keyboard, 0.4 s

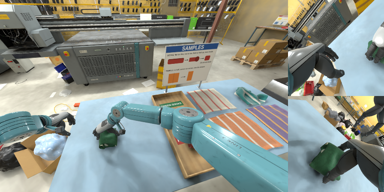R -208 539 256, 0 100 0, -99 0 -14, 96, tips 15 -12 123, 21 102 125, 4 106 126. L -372 445 251, 0 100 0, 22 0 -98, 45, tips 15 -17 124, 21 -76 125, 4 -77 125. Base. Head 0 42. Camera 1384, 0 67 74, 100 0 0

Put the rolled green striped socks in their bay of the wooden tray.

R> f7
